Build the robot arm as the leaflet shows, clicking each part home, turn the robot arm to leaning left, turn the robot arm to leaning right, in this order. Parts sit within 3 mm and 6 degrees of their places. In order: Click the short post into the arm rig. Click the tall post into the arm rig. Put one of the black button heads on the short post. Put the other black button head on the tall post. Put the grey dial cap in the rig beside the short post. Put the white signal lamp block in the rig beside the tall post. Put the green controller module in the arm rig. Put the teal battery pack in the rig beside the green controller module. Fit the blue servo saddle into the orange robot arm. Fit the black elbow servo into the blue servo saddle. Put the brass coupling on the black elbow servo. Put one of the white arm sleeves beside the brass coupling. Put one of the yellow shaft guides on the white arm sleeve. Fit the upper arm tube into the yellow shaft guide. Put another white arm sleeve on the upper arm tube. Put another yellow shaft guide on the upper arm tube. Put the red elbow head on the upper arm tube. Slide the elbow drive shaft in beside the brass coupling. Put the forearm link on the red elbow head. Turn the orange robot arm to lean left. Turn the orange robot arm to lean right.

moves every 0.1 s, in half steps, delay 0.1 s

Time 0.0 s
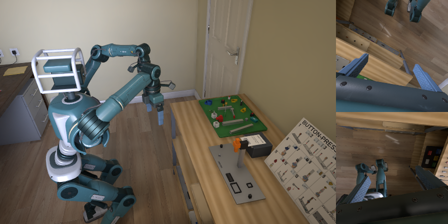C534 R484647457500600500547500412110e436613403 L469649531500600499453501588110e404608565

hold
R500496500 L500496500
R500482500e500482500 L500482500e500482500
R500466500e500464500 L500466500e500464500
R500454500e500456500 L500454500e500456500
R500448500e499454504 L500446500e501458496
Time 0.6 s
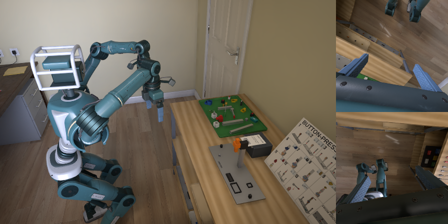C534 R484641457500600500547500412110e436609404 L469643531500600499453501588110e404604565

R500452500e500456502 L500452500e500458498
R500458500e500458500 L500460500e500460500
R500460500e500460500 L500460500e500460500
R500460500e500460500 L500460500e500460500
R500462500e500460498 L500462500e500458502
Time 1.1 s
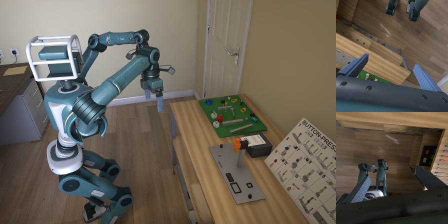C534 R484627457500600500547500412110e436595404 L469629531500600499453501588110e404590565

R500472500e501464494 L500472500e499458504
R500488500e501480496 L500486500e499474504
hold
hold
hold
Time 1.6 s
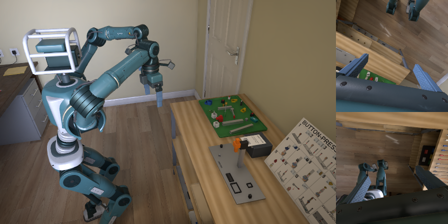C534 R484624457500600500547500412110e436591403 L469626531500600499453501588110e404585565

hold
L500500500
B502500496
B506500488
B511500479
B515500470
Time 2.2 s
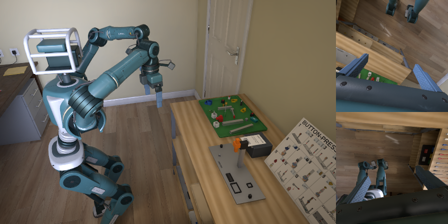C534 R484624455500600500544500410110e435591403 L471626529500600499455501589110e406585565

B519500462
B523500454
B527499447
R502500500 B530499441
B532499435
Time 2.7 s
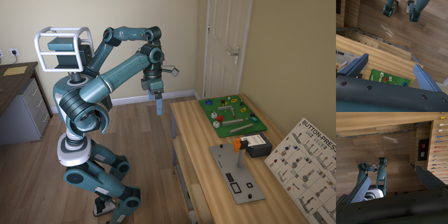C534 R487624440500600500526500403110e428591397 L488626515500600499473501596110e432585562

B535498430
B537498426
B538498423
B540498419
B540498419
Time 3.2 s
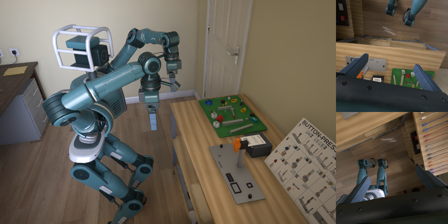C534 R485624418500600500501500400110e419591393 L506626491500600499499501600110e460585553

B540498420
B540498420
B539498422
B537498425
B534498430
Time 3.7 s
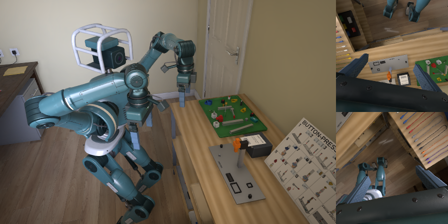C534 R477624395500600500471500404110e406591390 L518626457499600500529501596110e493585530

B532499436
B529499442
B526500448
B522500455
B518500463
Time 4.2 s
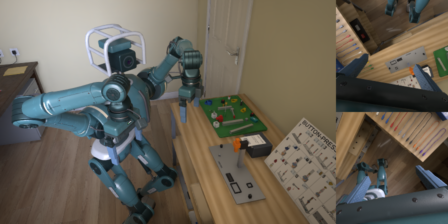C534 R466624379500600500450500414110e396591391 L520626431499600500550500587110e514585506

B514500472
B510500481
B506500489
hold
hold
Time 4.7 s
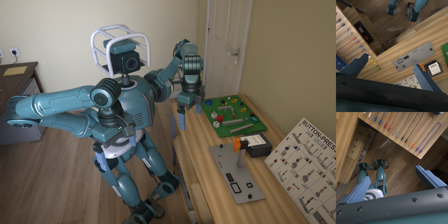C534 R461624374500600500443500418110e391591392 L520626421499600500557501582110e520585495

hold
hold
hold
E506503
E525515
E556532
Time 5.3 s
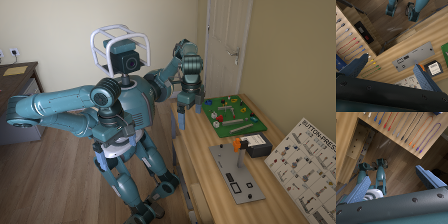C534 R461624375500600500443500418110e391590392 L520626422499600500557501582110e520585496

E589551
E618567
E636578
E644583
E638579
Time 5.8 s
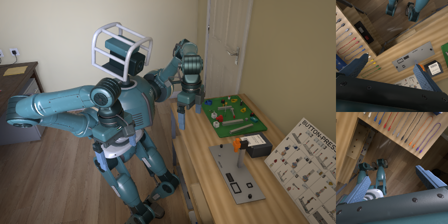C534 R461624375500600500443500418110e391590392 L520626422499600500557501582110e520585496

E620568
E591552
E556532
hold
hold
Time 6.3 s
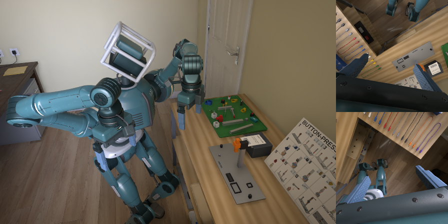C534 R461624375500600500443500418110e391590392 L520626422499600500557501582110e520585496

hold
hold
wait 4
L496502499499500504500
L492506497499500508500
L489510494498502510500
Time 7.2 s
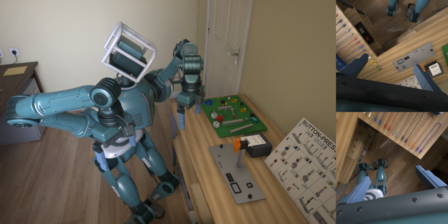C534 R461624375500600500443500418110e391590392 L519626421496600499557503582110e521585496

L485512493498502514500
L479514494496500520500
L477516494494500523500
L473514491493500525500e534522502
L469512490495500530500e538528501
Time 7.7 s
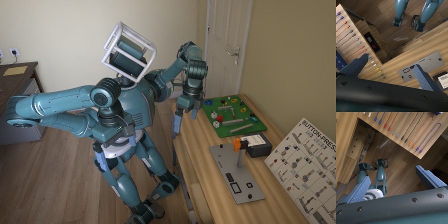C534 R461624375500600500443500418110e391590392 L514630420481598495556515582110e525588496

L465510492494500533500e540530501
L463506493493498537500
L461502493493496541500
L461494493494496546500
L464486496493494550500e550552507
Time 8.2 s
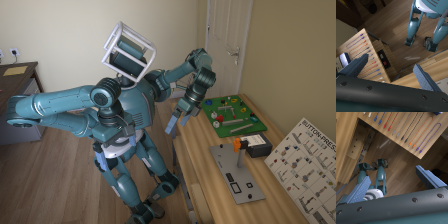C534 R461624375500600500443500418110e391590392 L503631417445583488543540581110e538598497

L468478498495492552500e553560511
L475470502494492554500e552562517
L481460503496490556500e547562519
L491452504497488560500e547570521
L507444507499486563500e544572524
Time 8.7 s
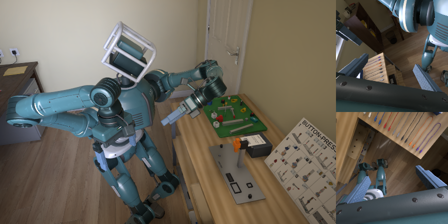C534 R461624375500600500443500418110e391590392 L497622417412543478509558581110e552615502

L523440510501486563500e541580532
L536438515503484565500e538584537
L554440518504484566500e532584538
L571440523506484568500e527588543
L586446528508484568500e523590553
